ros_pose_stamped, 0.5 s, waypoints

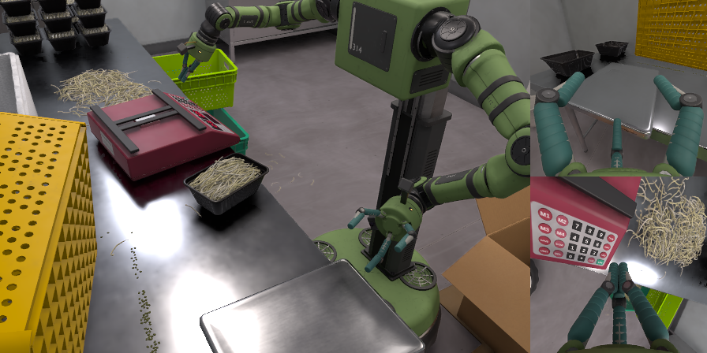R 434 -510 123, 48 -26 -84, 72 -42 55, 2. L 407 377 88, 94 35 0, 30 -81 50, 102. Camera 906 830 714, -41 -71 -58, -86 50 0
right_pose: {position: {x: 0.4338, y: -0.5097, z: 0.1232}, orientation: {x: 0.830, y: 0.479, z: 0.150, w: 0.243}}
right_gripper: {position: 0.0018}
left_pose: {position: {x: 0.4065, y: 0.3768, z: 0.0881}, orientation: {x: 0.639, y: 0.300, z: 0.705, w: 0.059}}
left_gripper: {position: 0.1020}

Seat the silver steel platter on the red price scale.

right_pose: {position: {x: 0.4340, y: -0.5091, z: 0.1233}, orientation: {x: 0.830, y: 0.479, z: 0.150, w: 0.243}}
right_gripper: {position: 0.0003}
left_pose: {position: {x: 0.4098, y: 0.3778, z: 0.0014}, orientation: {x: 0.670, y: 0.313, z: 0.670, w: 0.060}}
